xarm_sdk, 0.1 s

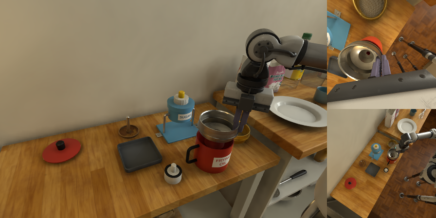R 515 -165 157, 0 0 -100, -86 -50 0, 4. Camera 299 270 474, 68 -52 -52, -60 -80 3
arm.set_servo_cartesian([515.5, -165.4, 157.3, -179.7, 0.2, -59.9])
arm.set_gripper_position(30)

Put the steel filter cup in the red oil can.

arm.set_servo_cartesian([514.9, -164.6, 152.3, -179.6, 0.2, -59.9])
arm.set_gripper_position(2)
